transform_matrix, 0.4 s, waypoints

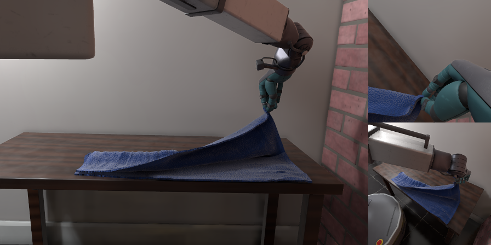R 751 68 152, 14 -1 -99, 50 86 6, 0, tips 17 44 120, 21 57 121, 4 52 121, -13 61 120, -27 75 108. Camera -34 -447 310, 64 74 -23, 76 -65 3
matrix: -0.854 0.502 0.136 0.751 0.506 0.862 -0.006 0.068 -0.120 0.064 -0.991 0.152; gripper: 0.000; thumb: 0.017 0.044 0.120; index: 0.021 0.057 0.121; middle: 0.004 0.052 0.121; ring: -0.013 0.061 0.120; little: -0.027 0.075 0.108

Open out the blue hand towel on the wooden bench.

matrix: -0.554 0.826 0.108 0.800 0.826 0.561 -0.051 0.118 -0.102 0.061 -0.993 0.117; thumb: 0.019 0.049 0.118; index: 0.021 0.049 0.118
